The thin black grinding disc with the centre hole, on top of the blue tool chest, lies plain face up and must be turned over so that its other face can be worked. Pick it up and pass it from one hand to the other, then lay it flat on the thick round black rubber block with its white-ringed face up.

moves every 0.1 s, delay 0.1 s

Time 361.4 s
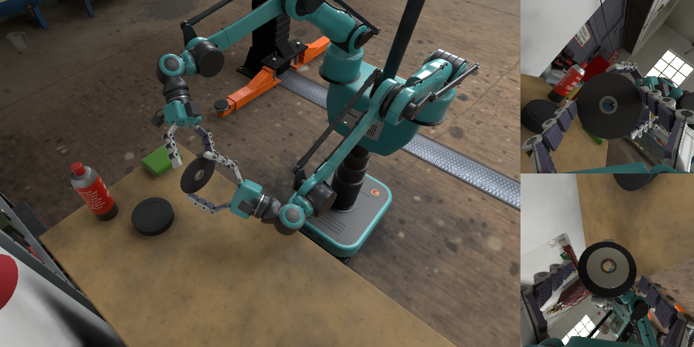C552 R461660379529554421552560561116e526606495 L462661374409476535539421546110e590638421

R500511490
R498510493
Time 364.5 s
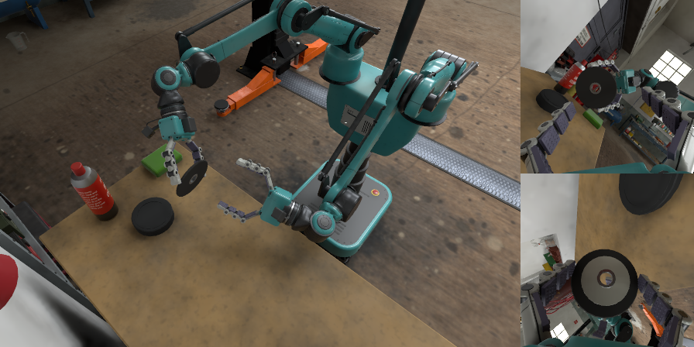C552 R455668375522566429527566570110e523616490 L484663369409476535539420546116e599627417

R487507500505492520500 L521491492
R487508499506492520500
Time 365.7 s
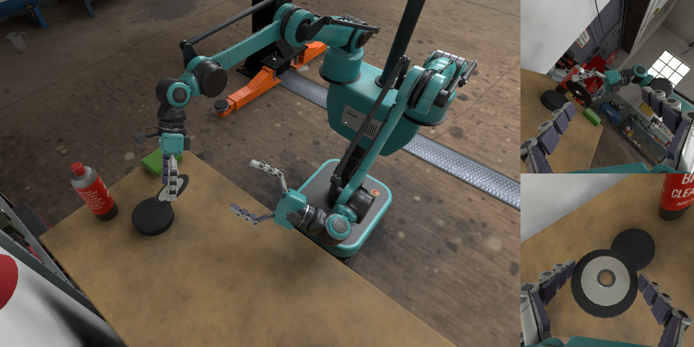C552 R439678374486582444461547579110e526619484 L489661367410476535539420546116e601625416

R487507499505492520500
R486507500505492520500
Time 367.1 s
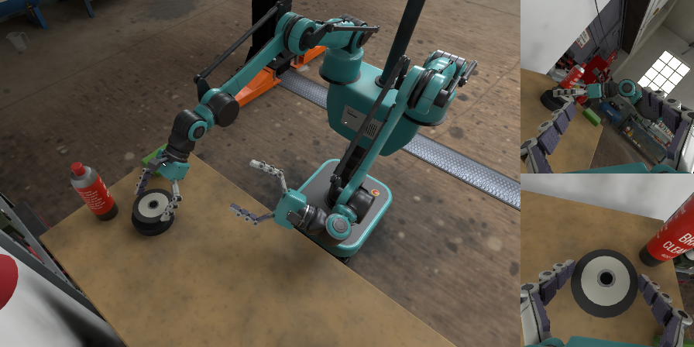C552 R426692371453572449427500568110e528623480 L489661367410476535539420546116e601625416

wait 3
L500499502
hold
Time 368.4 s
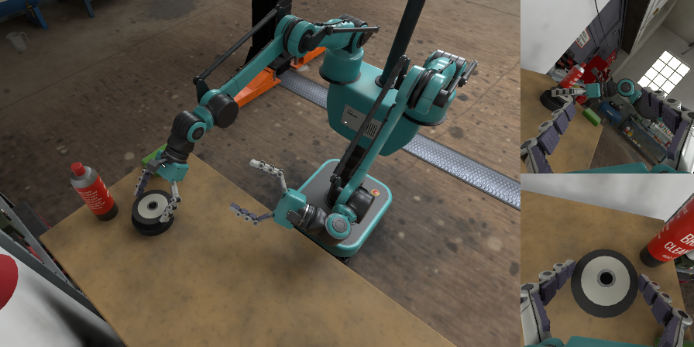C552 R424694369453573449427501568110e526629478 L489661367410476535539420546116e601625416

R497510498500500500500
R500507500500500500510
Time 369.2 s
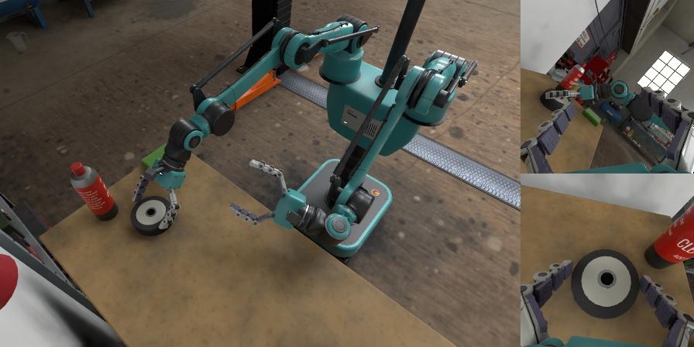C552 R423699368454573449427501568116e525634478 L489661367410476535539420546116e601625416

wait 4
R506489507
R512480513
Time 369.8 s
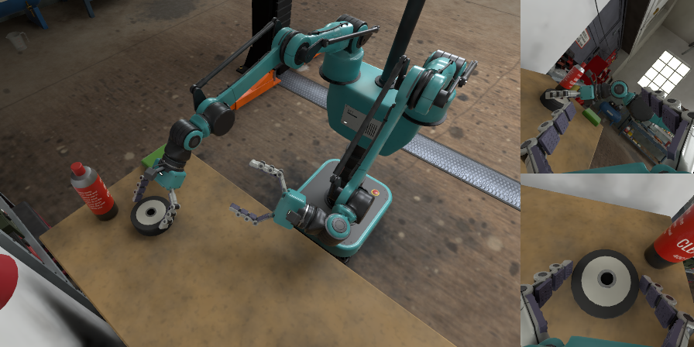C552 R423699368454573449427501568116e525634478 L489661367410476535539420546116e601625416

R519468521
R524461526
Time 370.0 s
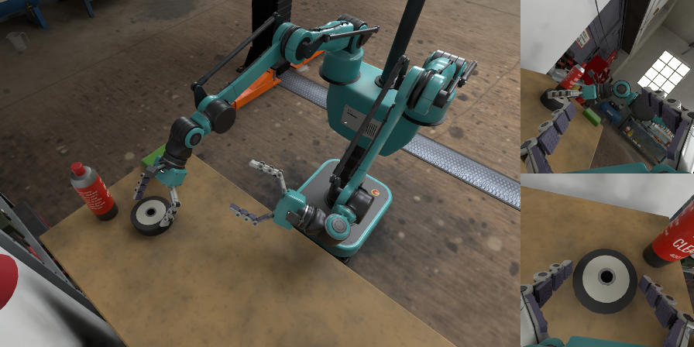C552 R424696370454573449427501568116e526628479 L488662367410476535539420546116e601625416

R526457528
R526458527501500500500
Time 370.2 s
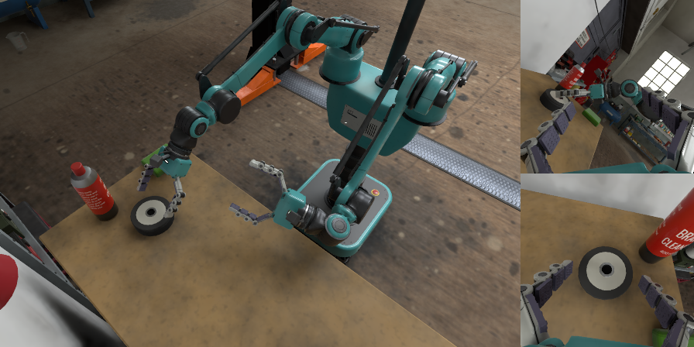C552 R429688375454573449427501568116e531612484 L489661367410475535540421546116e601625416

R521465522
R516474516
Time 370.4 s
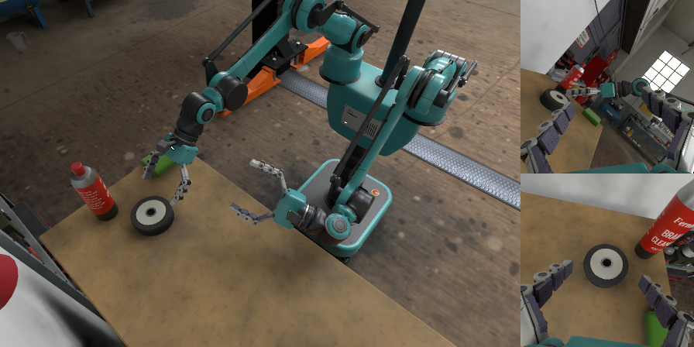C552 R433683379453573449427501568116e533607486 L489661367410475535540421546116e601625416

R509485509
hold
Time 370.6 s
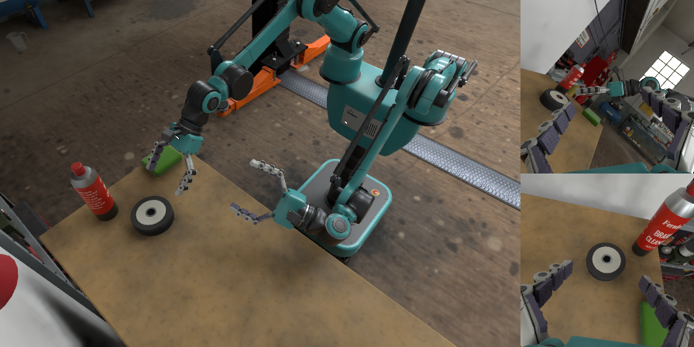C552 R436677382453573450427501568116e536602489 L489661367410475535540421546116e601625416

R501497501
hold
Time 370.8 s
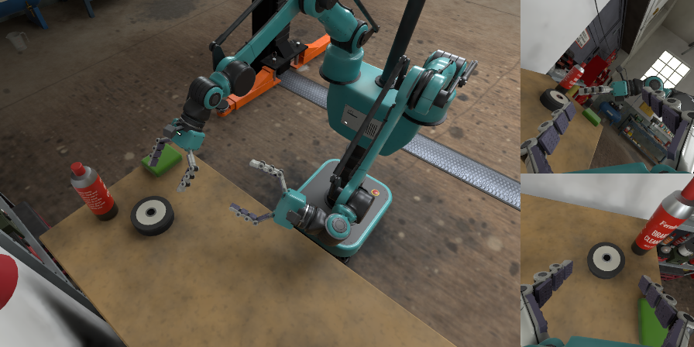C552 R437676383454573450427501568116e537600490 L489661367410476535539420546116e601625416

hold
hold
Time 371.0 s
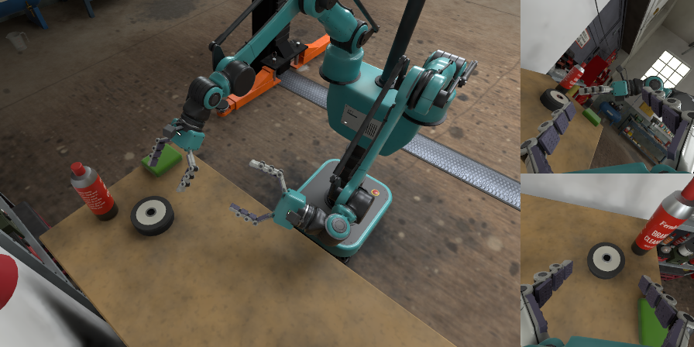C552 R437676383454573450427501568116e537600490 L489662367410476535539420546116e601625416

hold
hold
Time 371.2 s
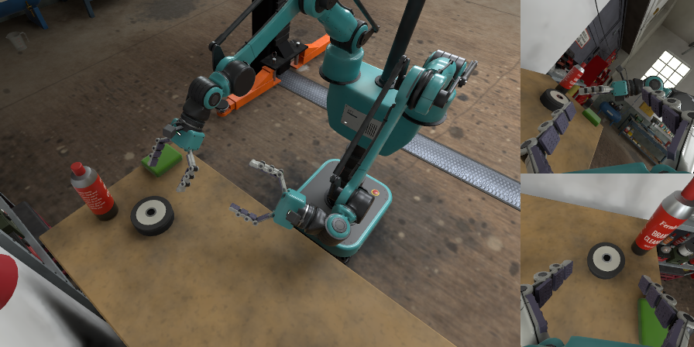C552 R437676383454573450427501568116e537600490 L489661367410476535539420546116e601625416

hold
hold
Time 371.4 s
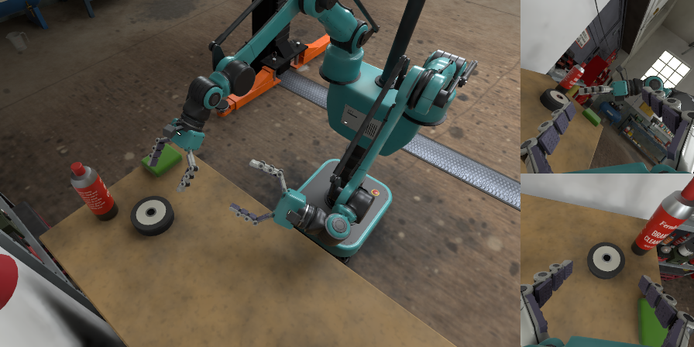C552 R437676383454573450427501568116e537600490 L489661367410476535539420546116e601625416

hold
hold
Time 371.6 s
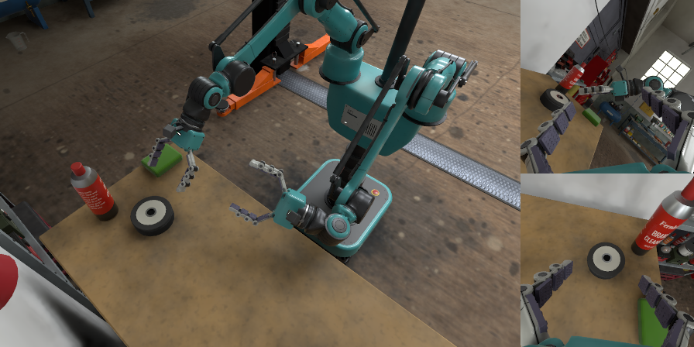C552 R437676383454573450427501568116e537600490 L489661367410476535539420546116e601625416

done
